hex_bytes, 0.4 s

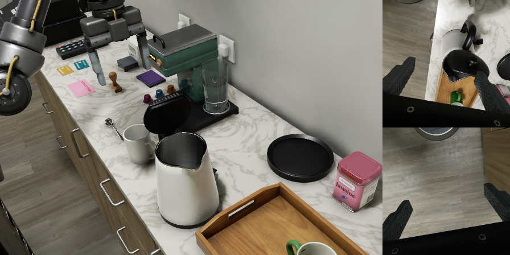R -501 381 318, 0 100 0, 84 0 54, 110. L -176 372 691, 5 99 -10, 86 1 51, 91. Camera 1649, -6 61 79, 100 9 0

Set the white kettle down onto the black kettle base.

8017FB7FF800800801000A87A40ABE82965F8604A7
